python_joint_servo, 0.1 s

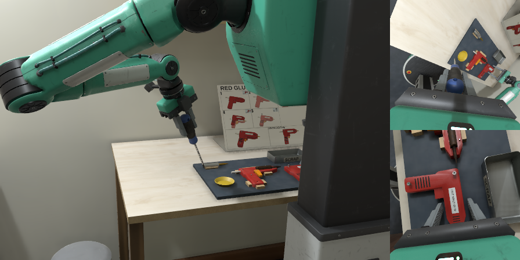R joints 3 12 9 89 37 -98 83, 479 -309 27, 0 43 -90, 100 1 0, 62. L joints 27 61 -54 136 57 -69 89, 382 183 236, 16 -39 -91, 39 -82 42, 32. Torso joints 817. Base. Camera -686 462 562, 92 -26 -29, -27 -96 1
right.servo_j([0.057, 0.217, 0.149, 1.555, 0.645, -1.702, 1.455])
right.gripper.move(0.062)
left.servo_j([0.468, 1.064, -0.946, 2.378, 0.992, -1.196, 1.561])
left.gripper.move(0.032)
torso.move(0.817)
base.move(0.000, 0.000, 0.000)

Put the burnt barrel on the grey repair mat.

right.servo_j([0.053, 0.215, 0.150, 1.560, 0.645, -1.701, 1.455])
left.servo_j([0.468, 1.065, -0.945, 2.380, 0.993, -1.196, 1.562])
left.gripper.move(0.000)
